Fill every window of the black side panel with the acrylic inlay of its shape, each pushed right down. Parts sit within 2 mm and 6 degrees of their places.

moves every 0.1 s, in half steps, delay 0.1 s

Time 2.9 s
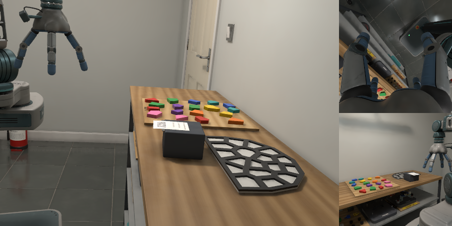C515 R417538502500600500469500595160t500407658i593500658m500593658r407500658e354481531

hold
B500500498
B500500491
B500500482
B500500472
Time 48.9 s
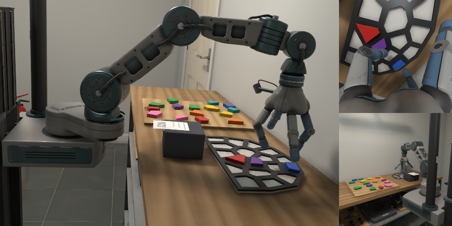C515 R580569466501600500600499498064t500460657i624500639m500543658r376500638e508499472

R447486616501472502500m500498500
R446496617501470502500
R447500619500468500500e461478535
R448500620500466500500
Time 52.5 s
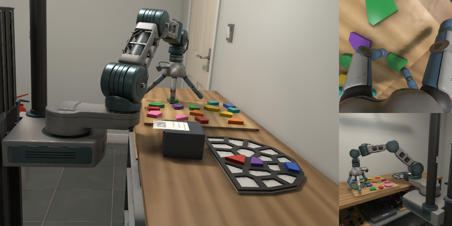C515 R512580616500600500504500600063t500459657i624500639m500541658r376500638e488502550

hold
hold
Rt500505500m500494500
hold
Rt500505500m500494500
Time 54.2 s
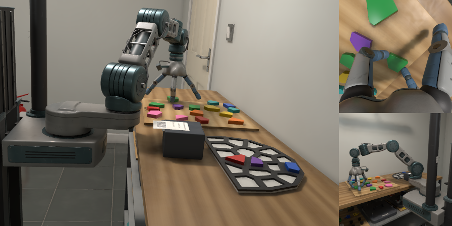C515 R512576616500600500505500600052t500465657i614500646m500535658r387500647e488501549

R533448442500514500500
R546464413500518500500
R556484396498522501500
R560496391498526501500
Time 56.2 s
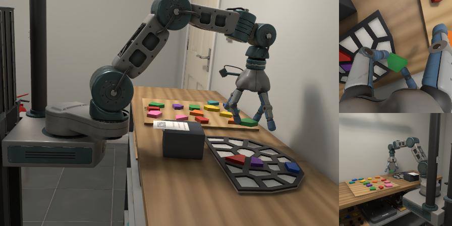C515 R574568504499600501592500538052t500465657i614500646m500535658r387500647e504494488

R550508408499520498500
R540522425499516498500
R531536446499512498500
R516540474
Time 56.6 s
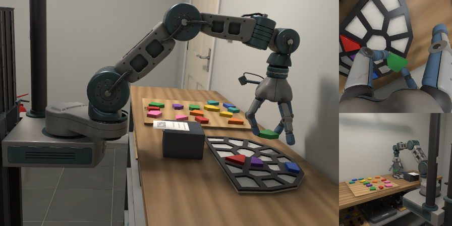C515 R583573487500600500596500526052t500465657i614500646m500535658r387500647e511500482

R505534489500504500500
R502520499
hold
hold
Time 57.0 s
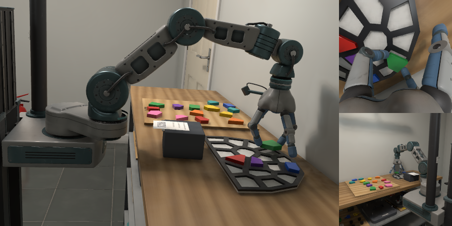C515 R583578486500600501597500525052t500465657i614500646m500535658r387500647e512502481

R498498501
hold
hold
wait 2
R500506500
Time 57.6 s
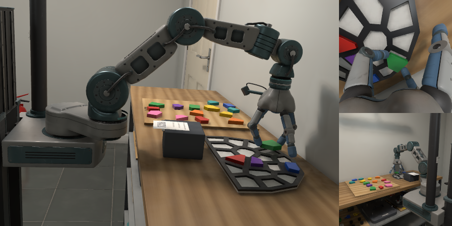C515 R583578486500600500597500525052t500465657i614500646m500535658r387500647e512501481

R500512500499498498500
R500512500
R500510500
R500512500
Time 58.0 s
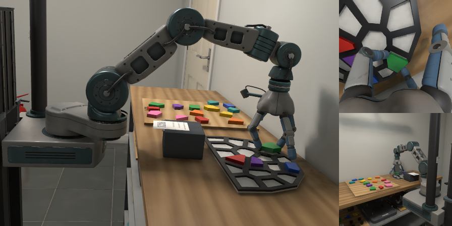C515 R583580486501600500597499526052t500465657i614500646m500535658r387500647e512502481

R500512500
R500506500
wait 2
Rt500501500m500497499
Rt500500501m500501500
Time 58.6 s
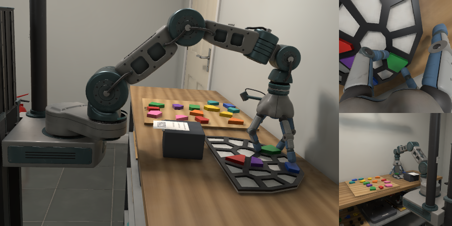C515 R583582486500600500597500525052t500465657i614500646m500535658r387500647e512502481

Rt500498500m500502500
Rt500497500m500503500
hold
hold
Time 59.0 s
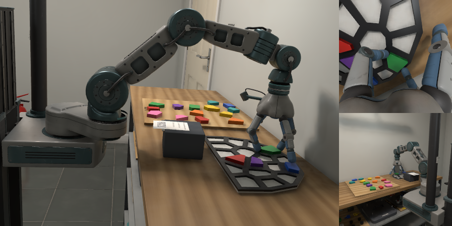C515 R583582486500600500597500525057t500462657i614500646m500539658r387500647e512502481

R500494500
R500482500t500499500
R487476495i504500497r496500497
R462484488i507500495r493500494
R454494486i508500494r492500494
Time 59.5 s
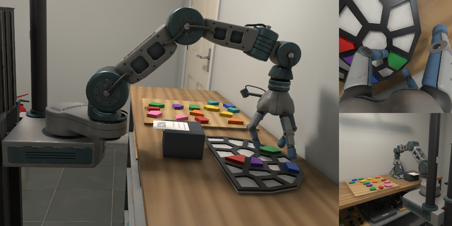C515 R581578485501600500597499526059t500461658i616500645m500539658r385500645e509499480

R463500489i506500495r494500495
R480508497r496500497
R493514497i502500498
R499514498r498500499
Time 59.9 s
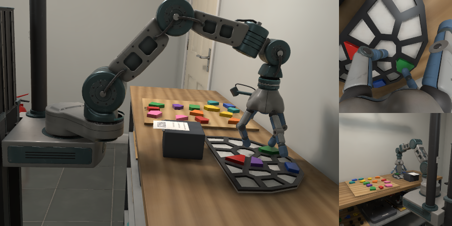C515 R575579484501600500597499525059t500461658i623500639m500539658r377500639e504496478

Ri501500499
R497506500500500503500
R500506500
R500506500
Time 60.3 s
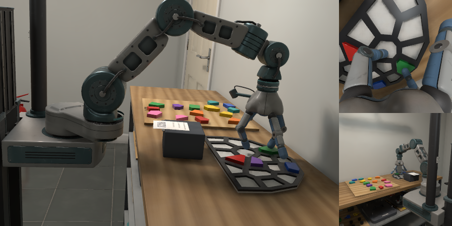C515 R575580483501600500597499526059t500461658i624500638m500539657r376500638e505496478

hold
R498492504t500502500m500498500
R496464512500504503500t500503499i498500502m500497499r502500502
R497448541501508502500t500503499i496500503m500496499r504500503
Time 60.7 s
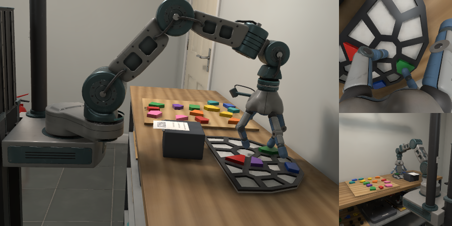C515 R574578484500600500597500525057t500462657i624500638m500538657r376500638e504496478

R494452578500514500500t500503499i496500504r504500504
R493468608498520501500t500501500i501500499m500499500r499500499e497494548
R490486625498524501500t500501500i499500501m500498500r501500501e505500555
R489498630500526500500t500498501i503500497m500502501r497500497
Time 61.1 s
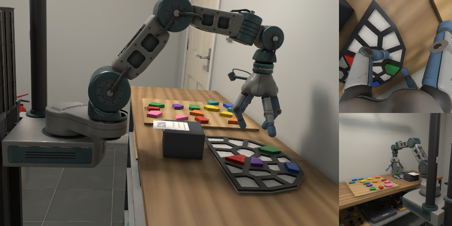C515 R573569502500600500599500513051t500465657i621500641m500535656r378500640e503494485

R489502633501528502500t500501500i501500499m500498500r499500499
R489500633501530502500t500499501i503500497m500501501r497500497
R490500632502530499500
R490500632502530499500r499500499
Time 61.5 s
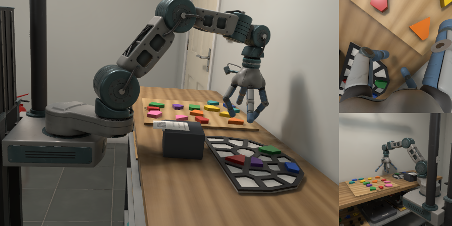C515 R571569531500600500600500491051t500464657i623500639m500535657r377500639e505494500

R489500630500530500500m500501500
R490500627500528500500
R490500625502524499500e515528577
R491506612502520499500
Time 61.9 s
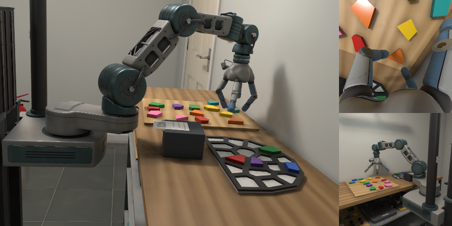C515 R568569562500600500595500468053t500464658i624500638m500536657r376500638e509499522

R491516592500516500500
R495526565500510500500
R497536534502504499500
R501530512502502499500
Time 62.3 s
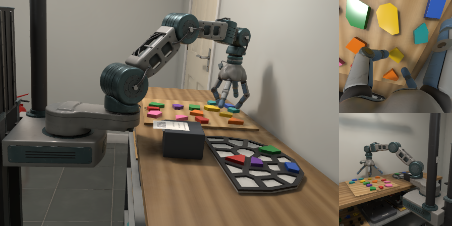C515 R567575577500600499592500460053t500464658i624500638m500536657r376500638e511504532

R501514502
hold
hold
R500500497
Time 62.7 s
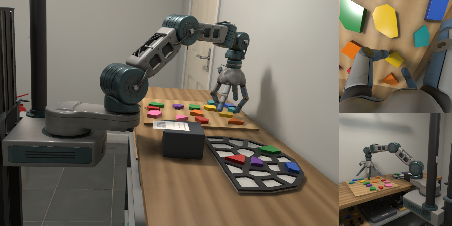C515 R567576577500600500591500460053t500464658i624500638m500536657r376500638e511505532

hold
R500504500
R500510500
R500516500
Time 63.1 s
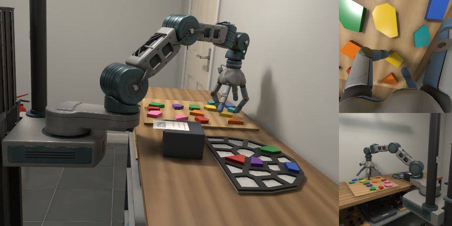C515 R567578577500600500591500460053t500464658i624500638m500536657r376500638e511505532

R500516500
R500512500
R500508500
hold
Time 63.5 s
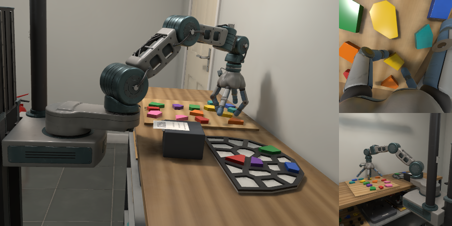C515 R567580577500600500591500460053t500464658i624500638m500536657r376500638e512506532

R500502500
Rt500506500m500495500
hold
Rt500506500m500495500
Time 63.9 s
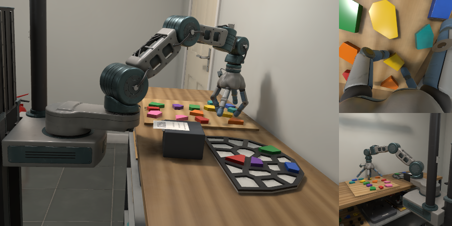C515 R567581577500600500591500460046t500468658i624500638m500533657r376500638e512506532

Rt500505500m500495500
Rt500501500m500498500
Rt500503498i497500503m500496498r502500502
Ri495500504r505500505
Rt500505498i494500505m500495498r507500506
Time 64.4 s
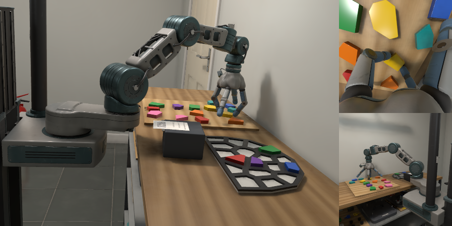C515 R567581578500600500591500460042t500470658i624500638m500531658r376500638e512506532

Ri493500505r505500504
hold
Rt500503500i496500503r503500502
R499496498r504500503
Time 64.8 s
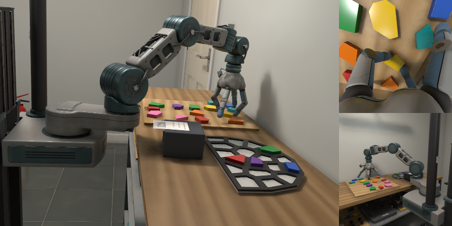C515 R567581578500600500591500460041t500472657i616500644m500531657r383500644e512506532

R499476498
R500454493
R501444463500496500500
R502448427500490500500
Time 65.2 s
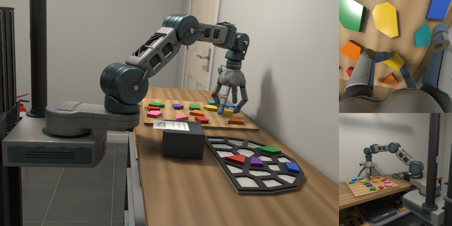C515 R567574576500600500592500460041t500471658i614500646m500531657r387500647e510503530

R503466393500486500500
R503486376500486500500i499500501e482472409
R502498368500484500500
R504500367500480500500
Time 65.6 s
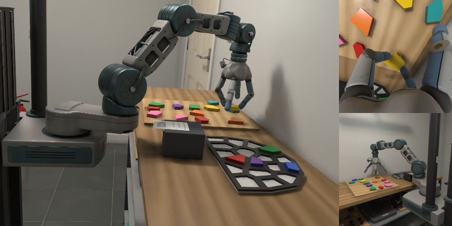C515 R568568553501600500595499469041t500471658i614500646m500531657r387500647e506496511

R504500370500478503500
R504498370500478503500
R504500367498478501500
R502500368500478500500
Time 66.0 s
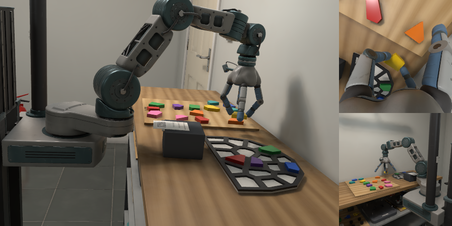C515 R568568524500600500599500486041t500471658i613500647m500531657r387500647e502492495

R502500368500476500500
R502498368498476501500
R504498370498476501500e491506438
R504500370499478498500
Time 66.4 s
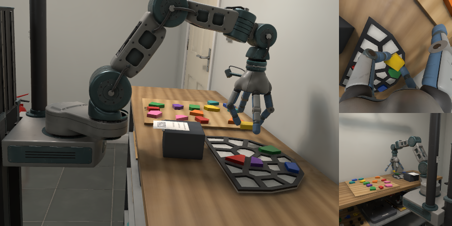C515 R569568495500600500600500504041t500471658i613500647m500531657r387500647e499492481

R502500368500478500500
R504500370500478500500
R504500370498480501500
R502500368497482500500
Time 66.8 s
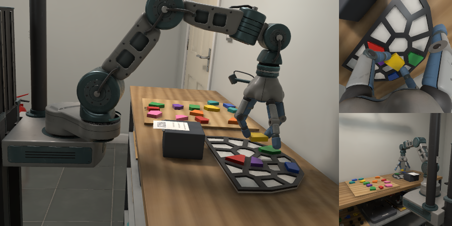C515 R570568471500600501598500519041t500471658i613500647m500531657r387500647e498493471

R503502376499484498500
R504508387500486500500
R501520408500488500500
R501534433499492498500
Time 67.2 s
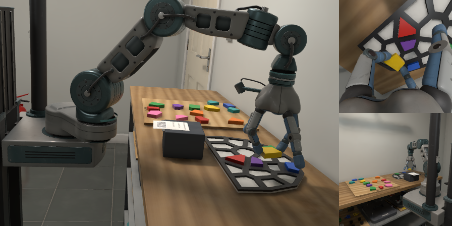C515 R570570441499600501595500532041t500471658i613500647m500531657r387500647e501499458

R501538460497496500500
R501536484e503516490
R502522499
hold
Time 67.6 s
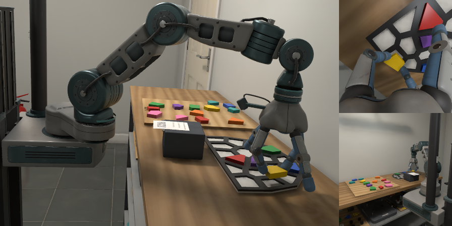C515 R571577434500600500594500535041t500471658i613500647m500531657r387500647e502501455

hold
hold
hold
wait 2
R500506500
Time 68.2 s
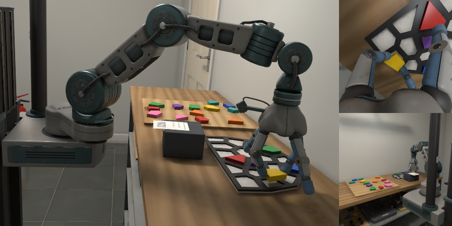C515 R570577433500600500594500535041t500471658i613500647m500531657r387500647e502502455

R500510500
R499512498500498500500
R499512498
R498512501
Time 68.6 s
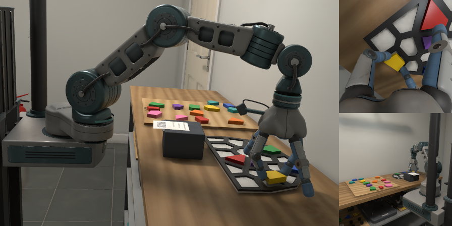C515 R570580433500600500593500536041t500471658i613500647m500531657r387500647e503502454

R501512502
R500508500
hold
hold
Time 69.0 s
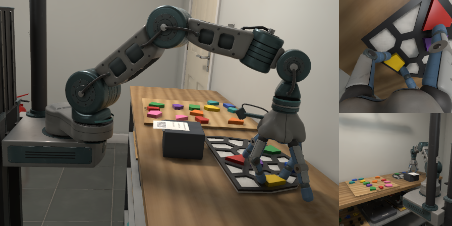C515 R570582433500600500593500536041t500472658i613500647m500531657r387500647e503502454

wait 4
Rt500502499m500497499
Rt500501500m500501500
Rt500498500m500502500
Rt500496500m500503500
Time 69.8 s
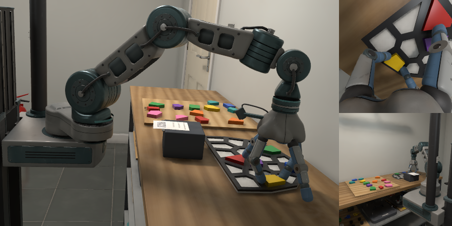C515 R570582433500600500593500536042t500472658i613500647m500532657r387500647e503503454

hold
hold
R500494500m500502500
R500482500t500499500m500501500
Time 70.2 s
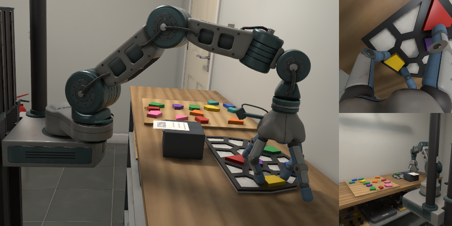C515 R570582433500600500593500536048t500468658i613500647m500535657r387500647e503502454

R513476505t500498500i504500497m500499500r496500497
R538482512i507500495m500498500r493500494
R546494516i508500493r492500493
R535504512i506500495r493500495
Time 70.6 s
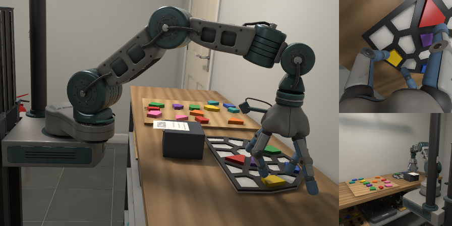C515 R575578435500600500593500536049t500466658i618500643m500534657r382500643e508505456

R518508504i504500496
R507514500i503500498r497500498
R503514500
Ri501500499
